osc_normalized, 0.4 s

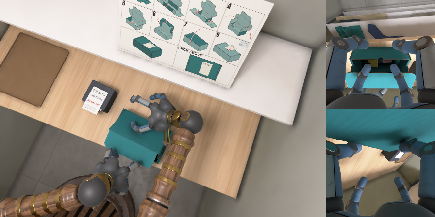R 709 -183 133, 5 70 -71, 24 68 69, 120, tips 0 -70 179, 70 0 179, 0 69 179, -69 0 179. L 455 -187 147, 23 -2 -97, -63 76 -17, 79, tips 0 50 179, 51 0 179, 2 -48 178, -49 2 178. Base. Camera 534 -343 1134, 21 8 -97, 35 -94 0

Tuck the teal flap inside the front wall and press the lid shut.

[0.002, -0.001, -0.002, 0.000, 0.000, 0.000, -0.22, 0.000, 0.000, 0.000, 0.000, 0.000, 0.000, 0.000, 0.000, 0.000, 0.000, 0.000, 0.000, 0.117, -0.012, -0.207, 0.004, 0.012, 0.000, 0.13, 0.000, 0.000, 0.000, 0.000, 0.000, 0.000, -0.018, -0.018, 0.007, -0.006, -0.010, -0.004, 0.000, 0.000, 0.000]
